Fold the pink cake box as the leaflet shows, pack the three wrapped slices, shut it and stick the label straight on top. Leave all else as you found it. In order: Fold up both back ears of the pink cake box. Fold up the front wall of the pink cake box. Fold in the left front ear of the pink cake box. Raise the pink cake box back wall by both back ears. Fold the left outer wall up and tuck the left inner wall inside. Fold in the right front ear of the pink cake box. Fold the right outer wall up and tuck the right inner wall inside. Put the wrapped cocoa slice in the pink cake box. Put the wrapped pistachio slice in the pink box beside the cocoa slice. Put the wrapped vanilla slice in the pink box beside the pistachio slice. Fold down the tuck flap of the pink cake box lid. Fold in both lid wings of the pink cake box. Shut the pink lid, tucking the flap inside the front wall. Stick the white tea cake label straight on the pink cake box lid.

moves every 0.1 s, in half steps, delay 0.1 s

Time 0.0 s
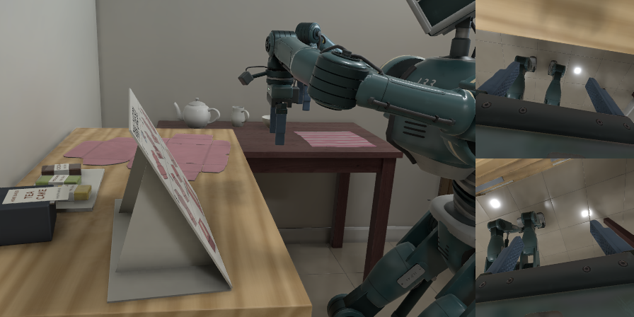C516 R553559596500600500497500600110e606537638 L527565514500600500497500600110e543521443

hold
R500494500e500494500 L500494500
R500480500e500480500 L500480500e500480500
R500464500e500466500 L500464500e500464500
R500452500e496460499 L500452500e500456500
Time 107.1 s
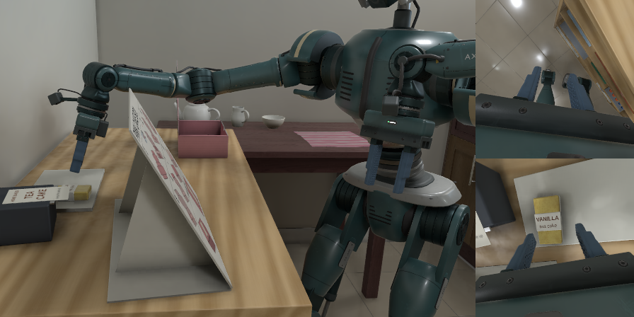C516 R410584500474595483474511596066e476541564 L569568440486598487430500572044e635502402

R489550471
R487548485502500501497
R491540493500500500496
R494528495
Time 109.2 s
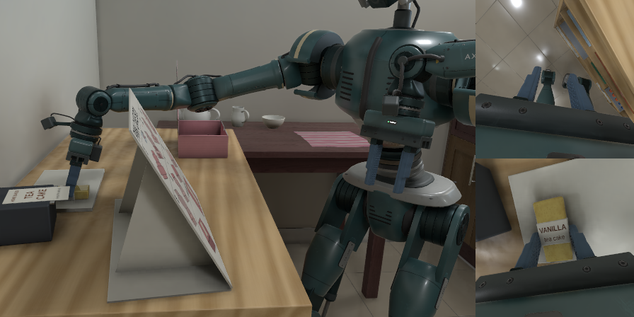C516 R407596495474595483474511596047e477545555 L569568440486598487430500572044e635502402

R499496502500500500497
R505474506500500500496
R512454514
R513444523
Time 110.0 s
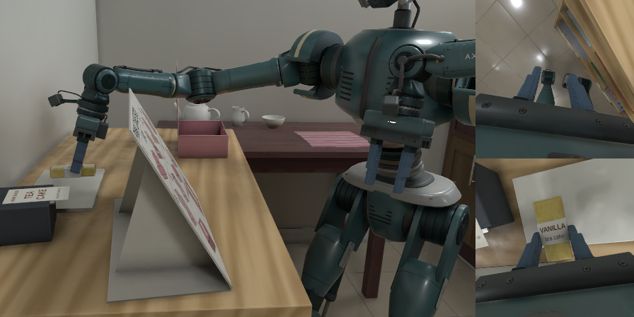C516 R410584501474595483474510596044e476541564 L569568440486598487430500572044e635502402

R500500500
R501498508
R505488549501508498500
R510476591501514496500
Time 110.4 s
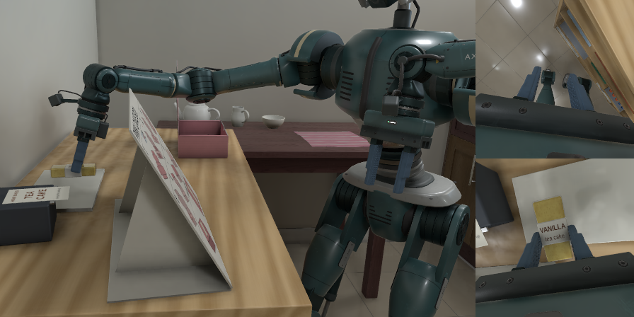C516 R410584504475595484476510597044e476541567 L569568440486598487430500572044e635502402

R523470607501516496500
R542474596504512495500
R569478577510508497500
R590480560511504499500
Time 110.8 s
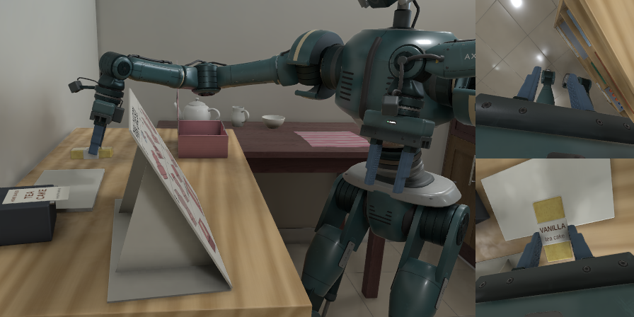C516 R416578523476596488485509598044e479538582 L569568440486598487430500572044e635502402

R603482553511502499500
R607486551510500497500
R609490549508500496500
R610494551
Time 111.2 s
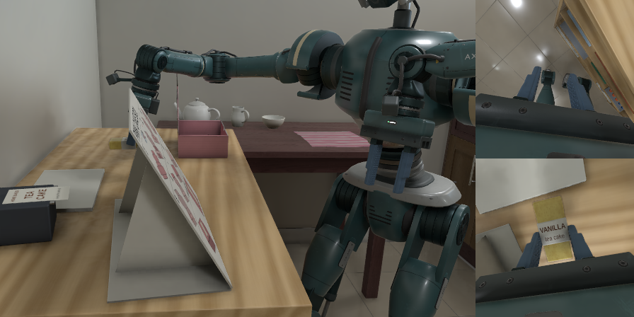C516 R441575536476597496486501599044e489529605 L569568440486598487430500572044e635502402

R610496551502500494500
R610498551e565432563
R610500551501498496500e573432557
R606500552499498494500e580434550
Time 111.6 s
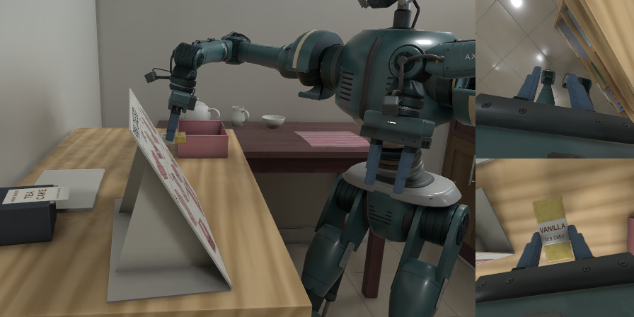C516 R464574547478598497486500599044e503514619 L569568440486598487430500572044e635502402

R590498563499500494500e593432547
R566498574e607436545
R536500594
R511500610500500500500
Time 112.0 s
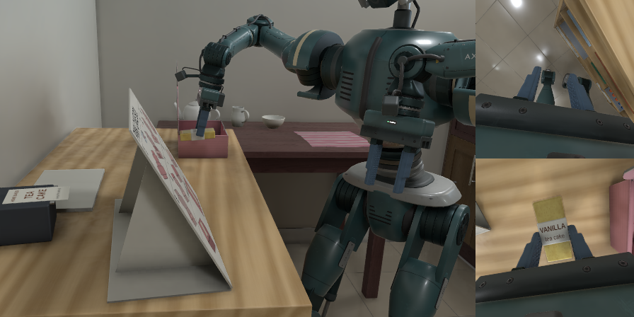C516 R478574563480598497486500599044e525501628 L569568440486598487430500572044e635502402

R497500617
R493500619502500501500
R492500621500500503500e588494508
R493502616e573506507
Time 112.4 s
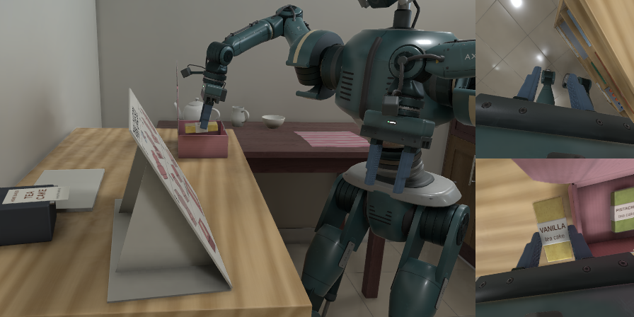C516 R477574588479598497486500599044e547495631 L569568440486598487430500572044e635502402

R496516603500500503500
R496536580502500504500
R496570548501500506500
R497594520501500506500
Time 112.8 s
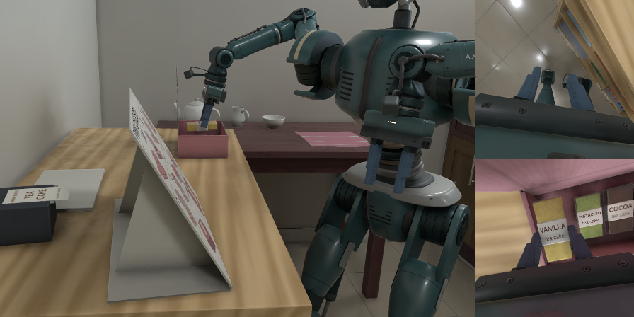C516 R476579605476597496486500599044e554497632 L569568440486598487430500572044e635502402

R499580504
R500552500500500503500e481520505
R500536500500500503500e491518505
R500532500500500503500
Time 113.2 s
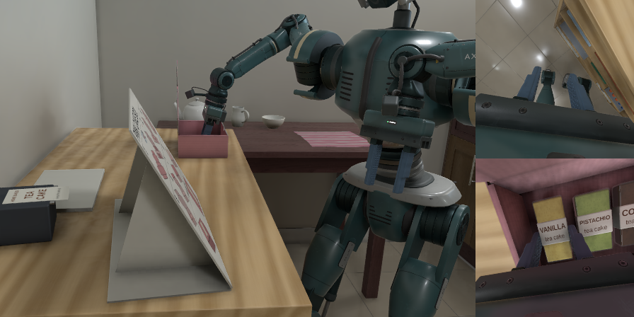C516 R476596606474596496486500599044e549503634 L569568440486598487430500572044e635502402

R501520498
hold
R500502500
hold
R500500500
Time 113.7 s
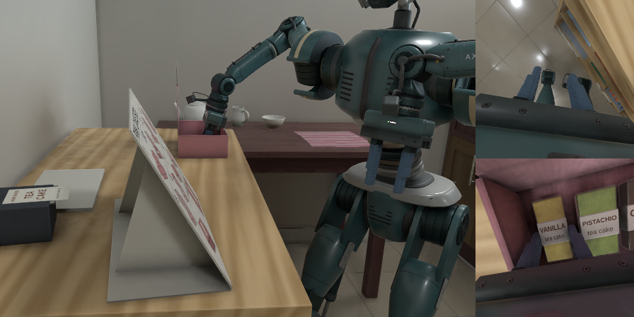C516 R476598606473596496486500599044e548504634 L569568440486598487430500572044e635502402

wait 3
R500500500500500500511 L491490488512492504492
R500492500 L481482475525486507500
R503446500501500498500 L476478469529484508500
R504398498501500496500e543466490 L476476469528482509500
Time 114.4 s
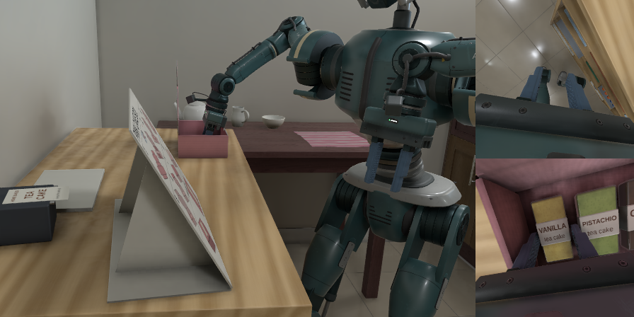C516 R476597606473596496486500599055e548503634 L567566438484599495427492568036e639504402

R506386479499500494500 L477476467528482509500
R507404452499500494500 L476476469530482511500
R506438414501500496500 L475478468529482508500
R505466382501498496500 L476478469529484508500
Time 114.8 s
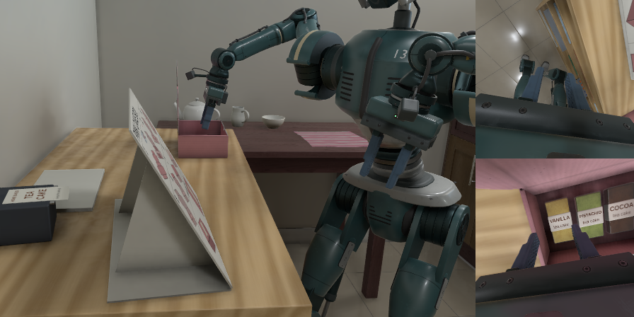C516 R477576602476597497486500599055e555496631 L562561431477596513420473554036e646508402

R506478365499496494500 L476476469528484509500
R509482362498490496497e405512495 L476476469528482509500
R513484363497472495496e398528494 L475474468529482508500
R516486363495452494500e390538485 L475474468529482508500
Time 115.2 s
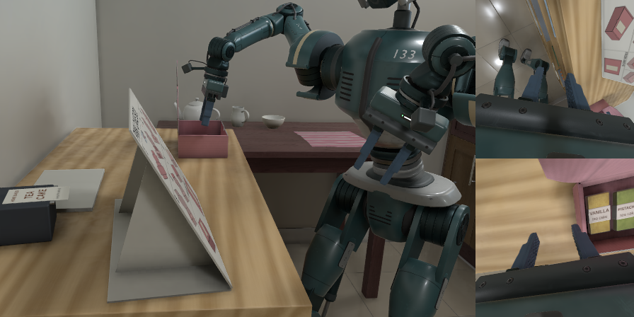C516 R479570572480598496480500598051e534496629 L556555424467589532416457533036e648512402

R517488361495438494497e378552474 L473474469528482509500
R520488361494434495500e371572460 L475474468528482509500
R519486362492434494497 L475474468528482509500
R520488364493434492500 L475474468530484511500
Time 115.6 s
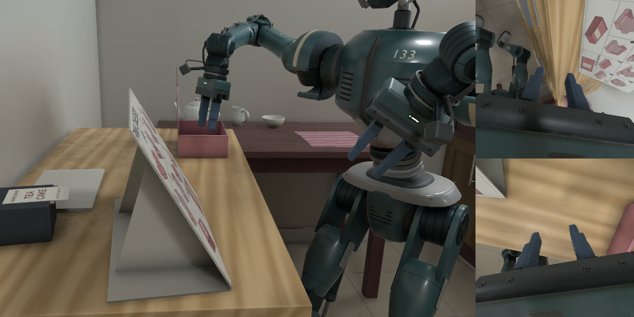C516 R483567546487598487445504583048e514506624 L551550418458580544416448514036e648513402

R520488364493434492497 L475476468528484509500e494506498
R520488371494438495500 L476476469527484508500e491500498
R514492417495460496497 L486484479519490505500e496502499
R507498468498484499500
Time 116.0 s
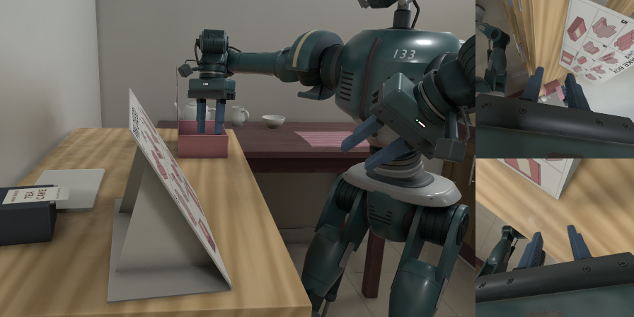C516 R487564515501598479411511545039e485533598 L546544410447565554419441491036e646515401

R502500497499498502497
L500498503
R500500500498500499500
hold
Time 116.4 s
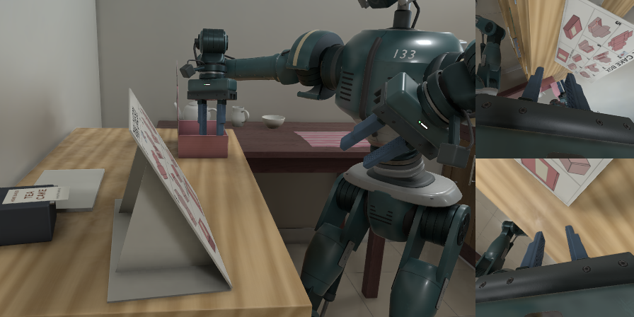C516 R488564514502598478410511542036e485533598 L546544410446564555420441489036e646515401

B499499499
B496495495
B492489488
B488483481
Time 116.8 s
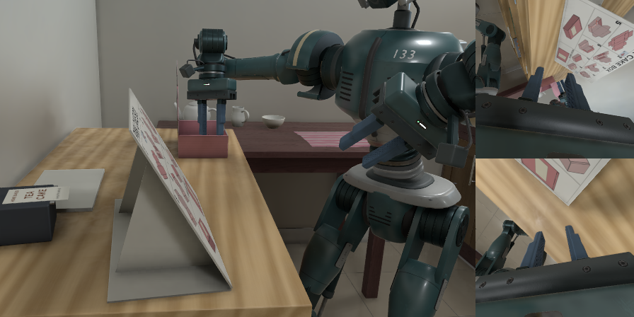C516 R488564515502598478410512543036e485533599 L545544410446564555420441490036e645515402

B484477476
L499500502 B480473471
B477469467
B475467464
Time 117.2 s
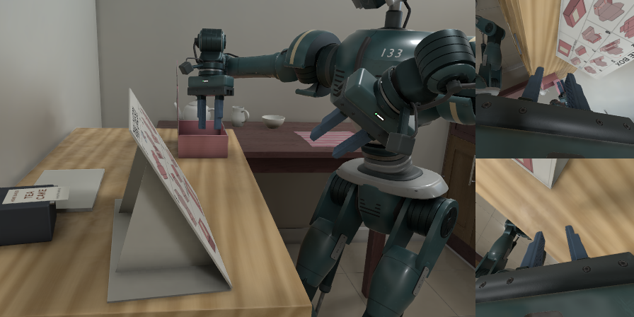C516 R485564534501598478413512549036e489533618 L536544426450564559419441495036e635515410

B474465462
B474465462
B475466463
B476468465
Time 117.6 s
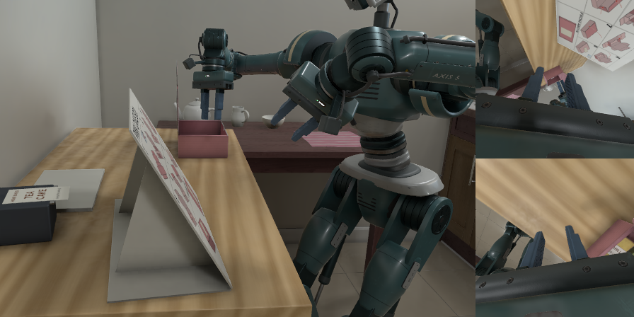C516 R485564569498597478420512559036e500533655 L521544455458564564419441506036e616515429

B478471467
B480474471
B484479477
B489484483
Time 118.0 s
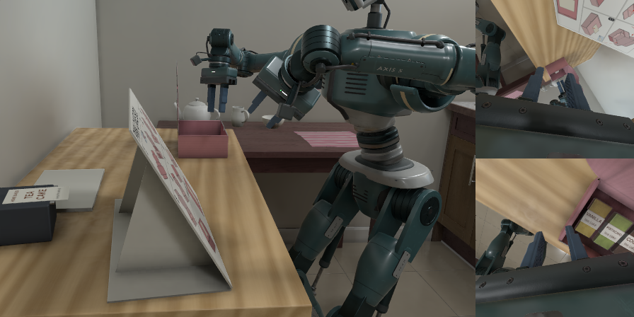C516 R488564592496597478425512566036e508533673 L514544476464564567420441512036e608515439

B493490489
B497495495
B499497497
B499493494
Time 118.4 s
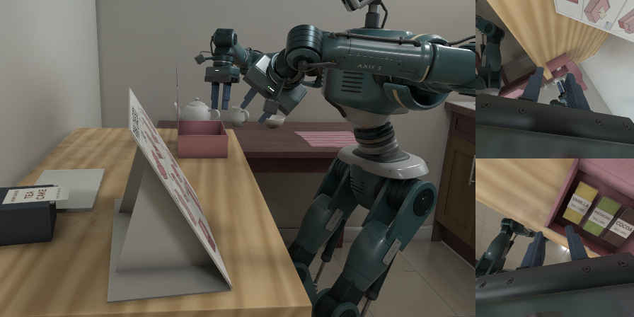C516 R489564602495597478428512568036e513533683 L511544485466564569420441515036e604515445

B498487489
B496481484
B495477480
B494473476
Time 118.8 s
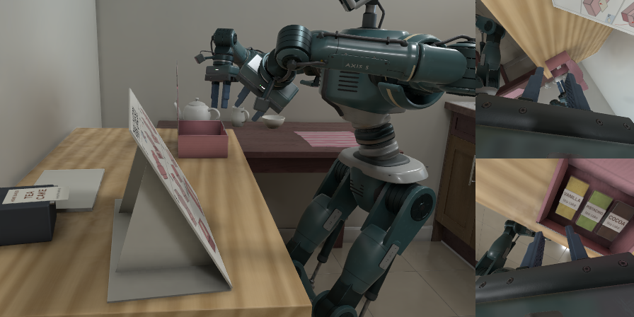C516 R488564612495598479430512571036e516533694 L506544494469564570421441518036e596515452

B493469473
B492466471
B492464469
B492463468
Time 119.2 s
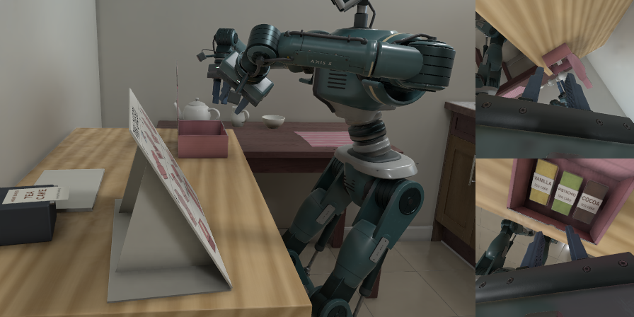C516 R488564631493597479436512576036e520533709 L498544512474564572422441524036e586515463

B492463467
B492464468
B492466469
B493468471
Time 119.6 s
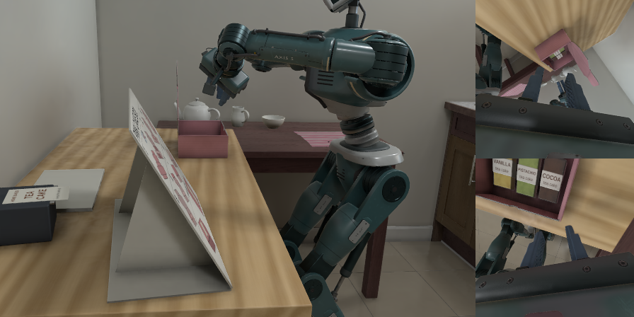C516 R490564658491597480443512581036e530533732 L488544538481564574425441531036e571515481

B494470473
B495473477
B495478481
B496483485
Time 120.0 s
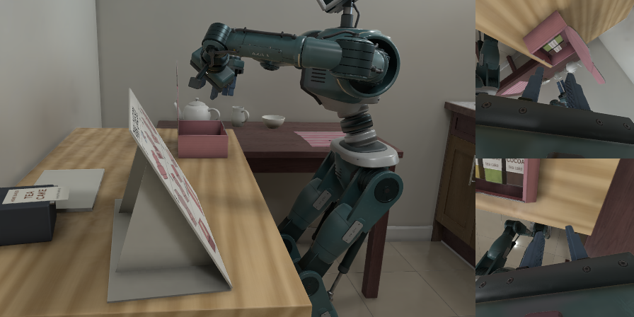C516 R494564681489597480450512586036e541533753 L482544562487564576428442538036e559515499

B497488489
B499493494
hold
hold
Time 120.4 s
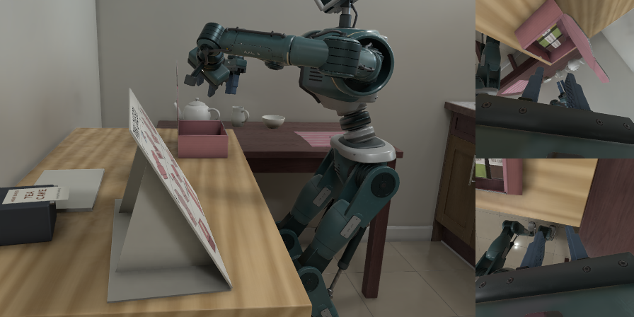C516 R496564688489597481453512587036e544533757 L481544570489564576429441539036e556515503

hold
hold
hold
R460496474488476503500 L481496518522492479500
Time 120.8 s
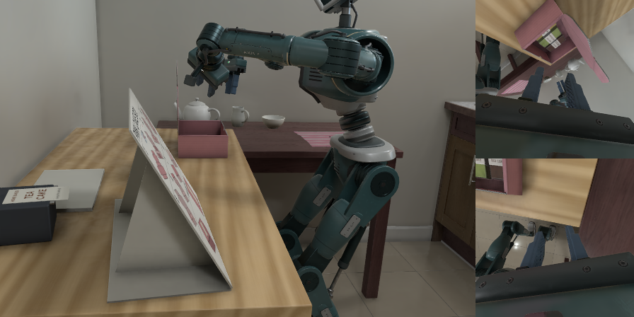C516 R496564688489597481453512587036e544533757 L481544570489564576429441539036e556515503

R418490449475450503500 L461490533543484458500
R398490438470440502500 L448490541551480448500e442550528
R401488438471440505500 L449488539551480448500e451568530
R407484443469440511500 L452486539552478447500e458578531
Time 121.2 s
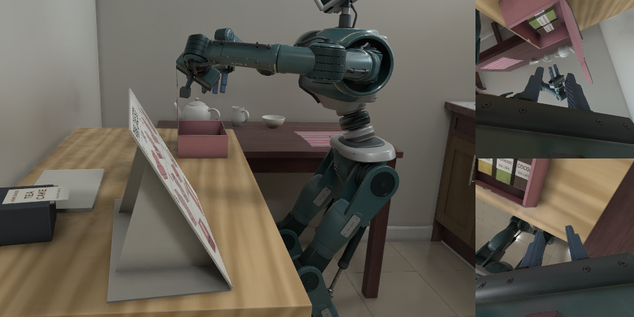C516 R482562679496593464430523568036e532540750 L474542575495546589413454519036e548520507

R407480453466440517500 L449484536553478448500e467582533
R412472470462442526500 L446486534552478449500e472584536
R415466482457444535500 L448488531548480451500e479576537
R417462489455446538500 L470492519532488469500e489550524
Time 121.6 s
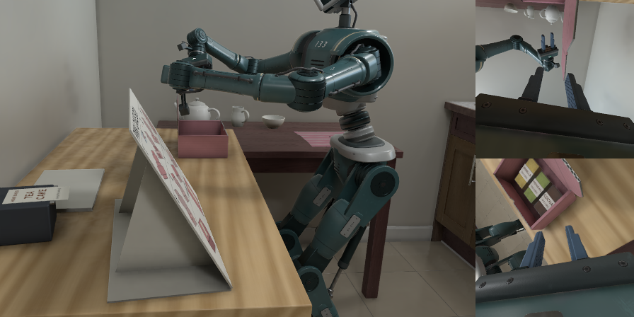C516 R461557669507580440405523519036e516545733 L461539584490508599401493491036e539541516

R425464492456450537500 L489496507
R454478494473470525500
R484492498490490510500
hold
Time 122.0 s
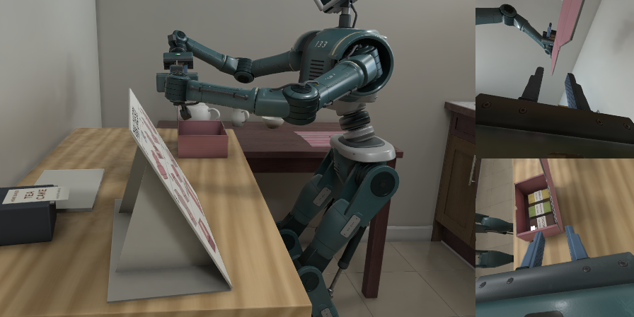C516 R448551667512564424401503487036e510544725 L459538585487500599401503487036e539543517

hold
R500520480502500501488 L498500526500500500488e494512511
R503538457 L497500553e487526523
R505548445500500503500 L496502568499500502500e484534530
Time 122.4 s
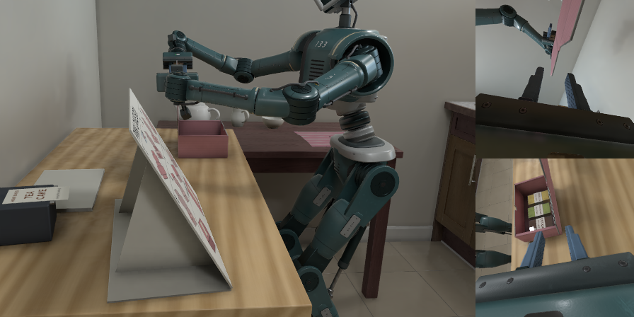C516 R449552666512564424401503487031e510545724 L459538587487500599401503487032e538544518

R504544450499502502477 L494500559499500502476e484530530
R505528468 L496498538e488518521
R501510488500500500500
L500500500
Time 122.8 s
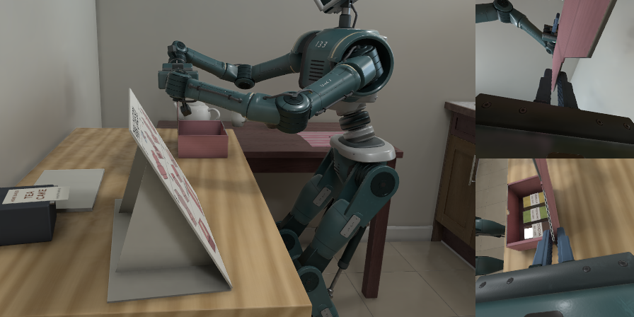C516 R450561656511564424401502487006e510551722 L458538599487500599401502487007e535550524

L503500500501500506500
L507502501496500528500e508522506
L514504501494500553500
L522508502489500583500
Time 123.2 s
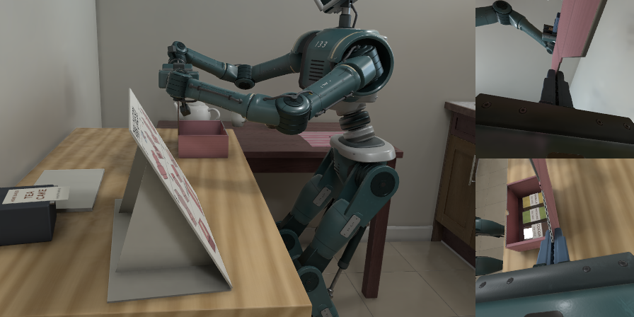C516 R450561656511564424401502487002e510550722 L459538599487500599401488487002e536553525

L526514502487500604500
L526520502485500613500
L522526502485500613500
L517532501486500616500e519540512
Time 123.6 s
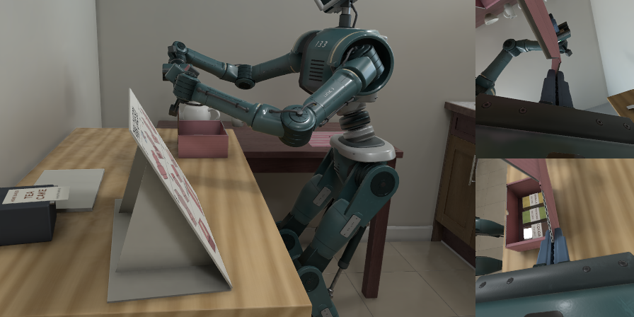C516 R450561656511564424401501487002e511551722 L463540600487500599428432491002e539560526

L510534500486498616500e516536515
L503536500484498615500
L497536498484498612500
L491534498485498610500
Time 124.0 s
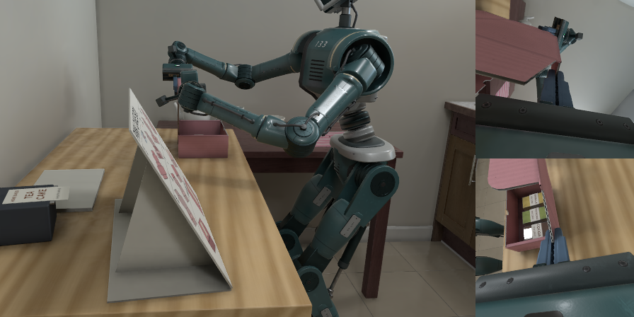C516 R450561656511564424401501487002e511551722 L466547600487500599513401502002e543569531

L487532497487498601500
L487524497490498581500
L488518499493498558518
L493512499497498530500
